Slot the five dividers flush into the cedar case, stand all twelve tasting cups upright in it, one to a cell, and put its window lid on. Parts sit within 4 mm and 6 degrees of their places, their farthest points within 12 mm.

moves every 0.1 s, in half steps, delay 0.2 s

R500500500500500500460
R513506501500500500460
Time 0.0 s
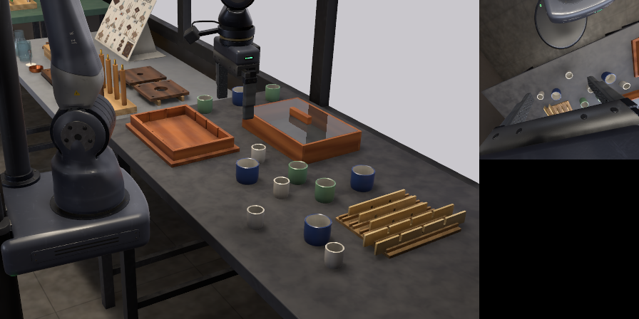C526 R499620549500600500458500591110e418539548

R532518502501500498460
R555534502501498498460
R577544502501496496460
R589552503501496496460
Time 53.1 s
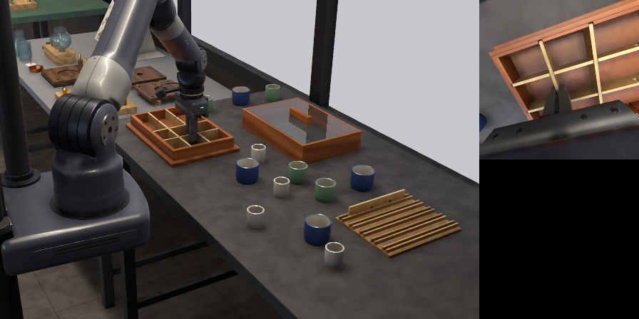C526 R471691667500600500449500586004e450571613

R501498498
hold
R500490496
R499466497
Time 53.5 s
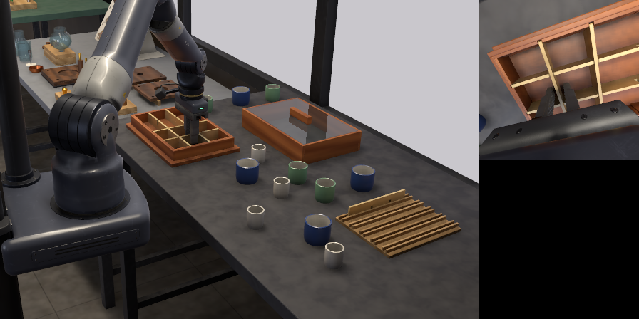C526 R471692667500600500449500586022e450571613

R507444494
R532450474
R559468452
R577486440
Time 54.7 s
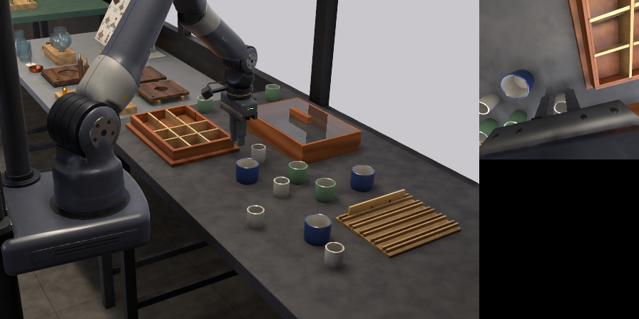C526 R507682638499600500449499586022e468564594

R585500430
R585500432
R585498432
R584498434
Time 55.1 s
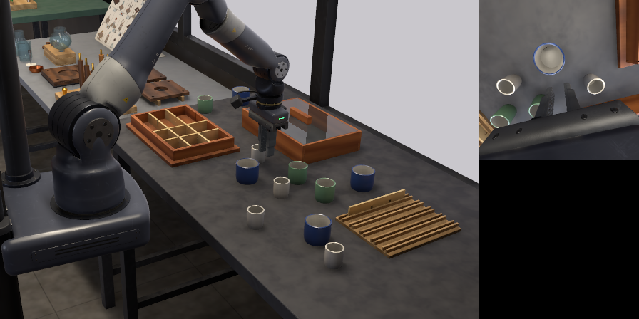C526 R528682622499600500449499586022e478566586

R584498434
R583500431
R583500431
R584500434
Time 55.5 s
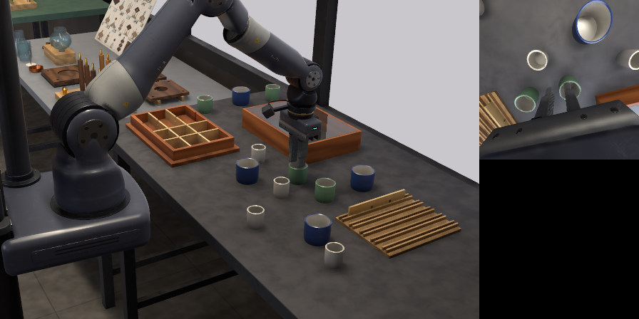C526 R544681610499600500449499586022e487571579

R585498432
R585498432499500497500
R584498434
R579500436
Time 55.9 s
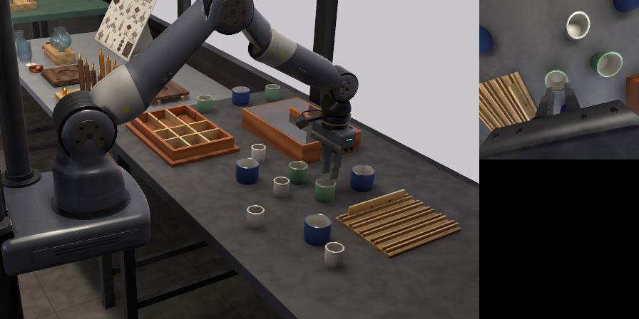C526 R562682595499600500449499586022e497579572

R570502441
R548508459
R526514478
R510510491
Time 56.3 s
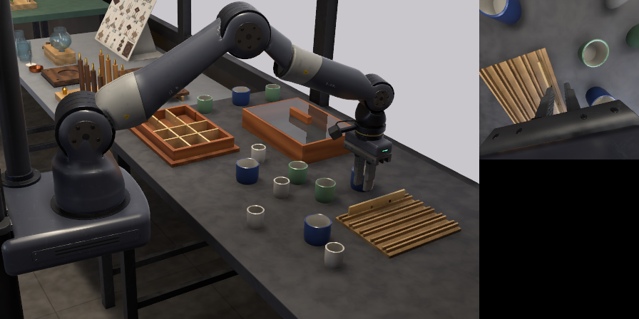C526 R580683581500600500449500586022e505589566

hold
hold
R497498501
hold
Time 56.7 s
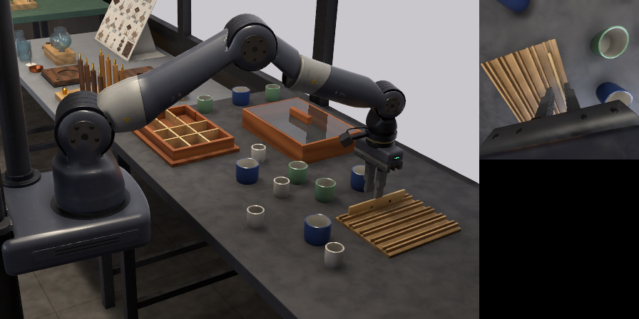C526 R581684580500600500449500586022e506591565

hold
hold
R500502500500498500500
R510514508
R520528514
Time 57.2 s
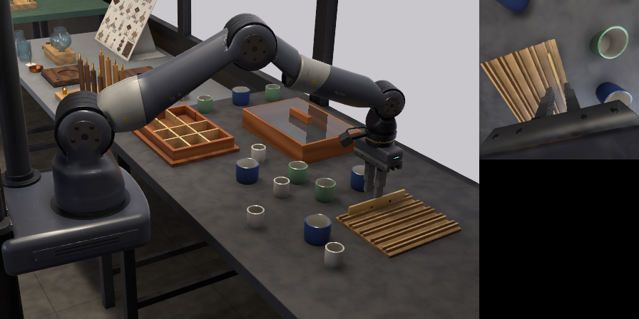C526 R581684581500600500448500585022e506591565

R518536514
R510534508
R503522503
R500510500
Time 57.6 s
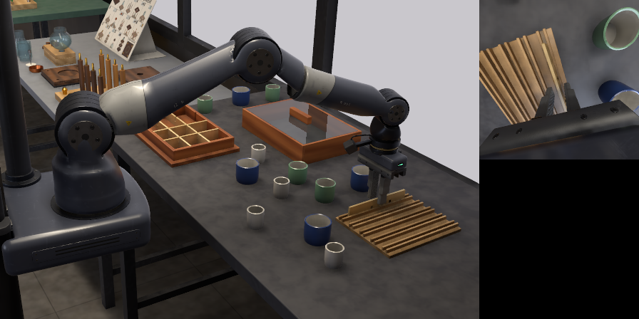C526 R585692583500600500448500585022e509600567

hold
hold
R499498497500500500478
hold
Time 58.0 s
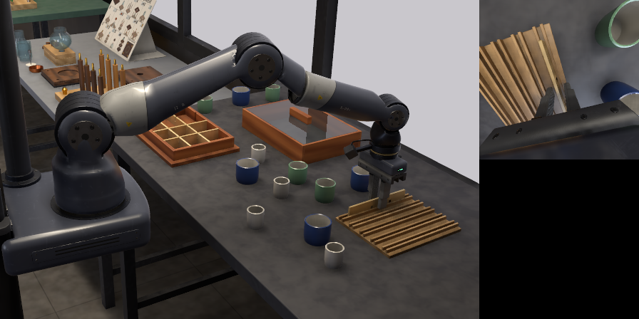C526 R585693583500600500448500585022e509601567

hold
hold
hold
R498488499
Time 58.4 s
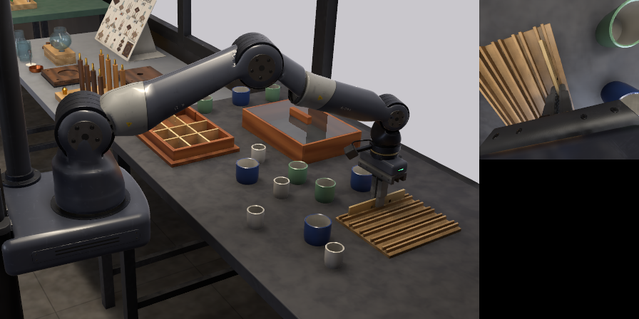C526 R585693583500600500448500585005e509601567

R498470499
R498448499
R498434499
R488430508500494500500
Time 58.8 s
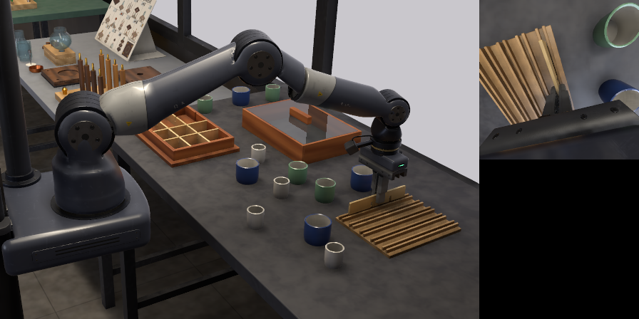C526 R585687583500600500448500585004e508598567

R472434521500482500500
R457452533500472500500
R448476540500466500500
R443494547500464500500
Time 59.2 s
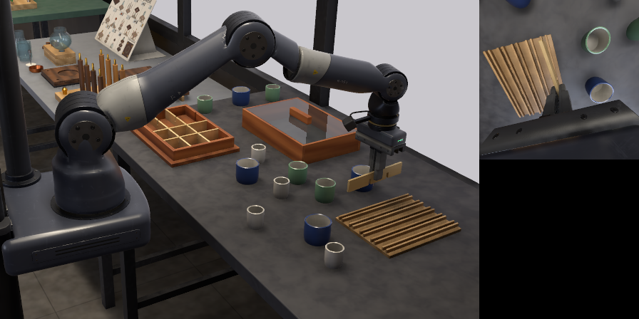C526 R579673589500600500436500576004e503587568

R442498548500462500500
R443498547500462500500
R443498547500462500500
R441498546500462500500
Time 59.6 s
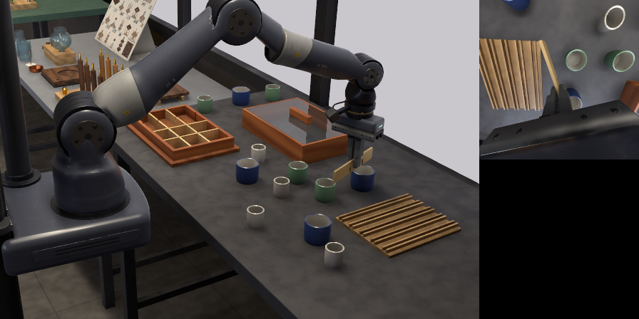C526 R567673599500600500417501555004e496578573

R441498546500462500500
R441500546500462500500
R443500547499462502500
R443498547501462503500
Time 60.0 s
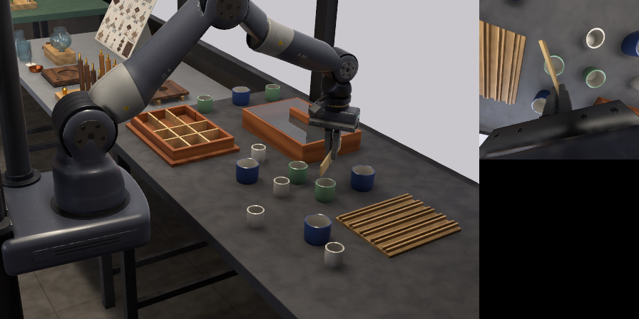C526 R556673608501600500405501533004e489572578

R441498546502462501500
R441498546500462500500
R441498546500462500500
R443498547500462500500
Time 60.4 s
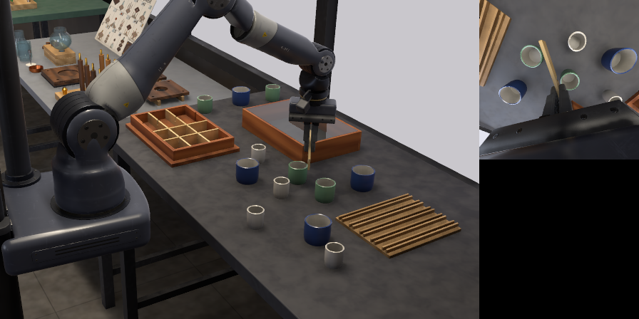C526 R542673620500600499400500501004e483569583

R441496546500462500500
R441498546500460500500
R441498546502462501500
R444498545502462501500
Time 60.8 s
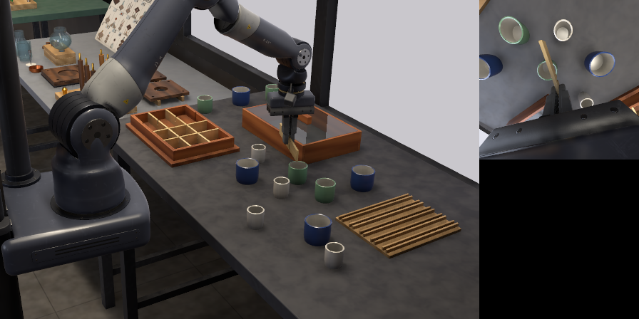C526 R530673630500600499404500472004e476566588

R442498544500462500500
R444498545500462500500
R443498547500462500500
R443498547500462500500
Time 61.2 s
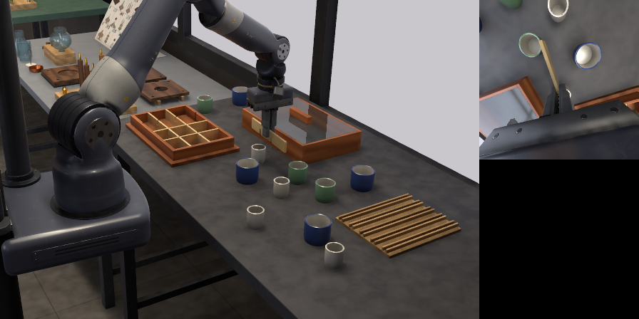C526 R520673639500600500414500449004e470564593

R442498544500462500500
R442498544502462501500
R444498545502462501500
R444498545500462500500
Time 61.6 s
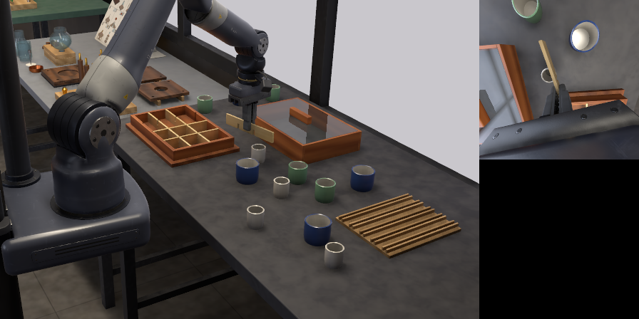C526 R506673651500600500435500424004e464564598

R444500545500462500500
R443500547502462501500
R441498546502462501500
R442498544500462500500
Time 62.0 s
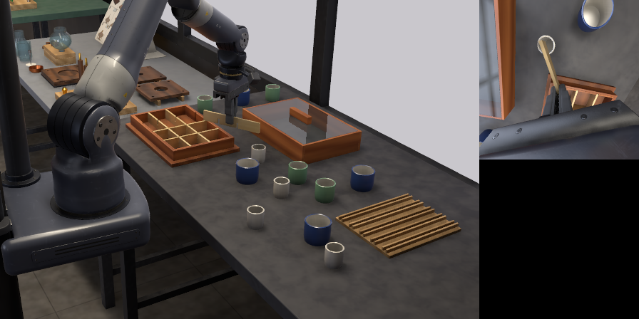C526 R495673660500600500456500410004e459565603

R442498544500462500500
R444498545500462500500
R444498545500462500500
R444500545500462500500
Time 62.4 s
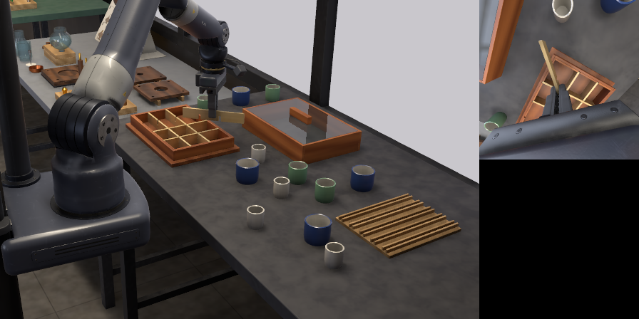C526 R483673670501600500484500401004e453567608

R444500545502462501500
R442498544502462501500
R442498544500462500500
R444498545500462500500
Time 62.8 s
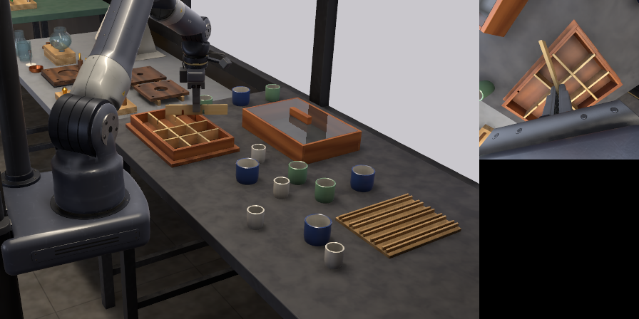C526 R471673681500600500512500401004e447570613

R443498547502462501500
R444506545502464501500
R446518544500464500500
R460530532500472500500
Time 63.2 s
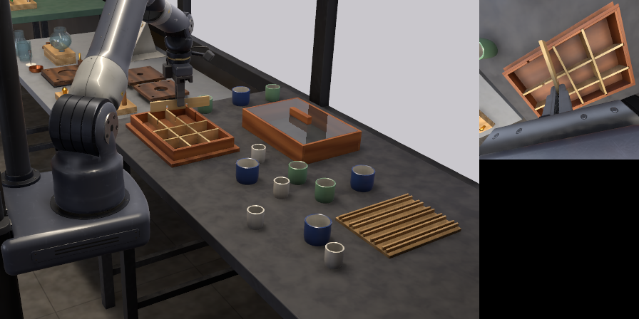C526 R459674691500600500540500408004e441575619

R477536515500486500500
R492528503502496501500
hold
hold
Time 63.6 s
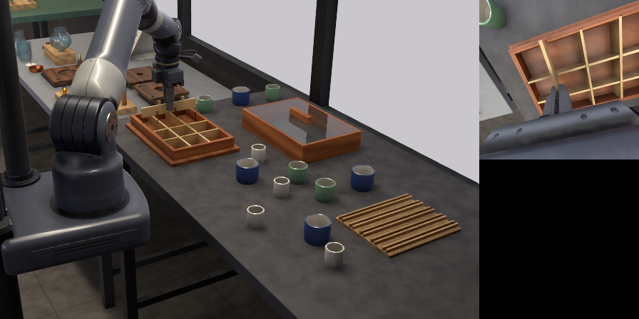C526 R453681696500600500552500414004e439581624

R501498496500500500500
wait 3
R498500499
R500508500
R502514501497500501500
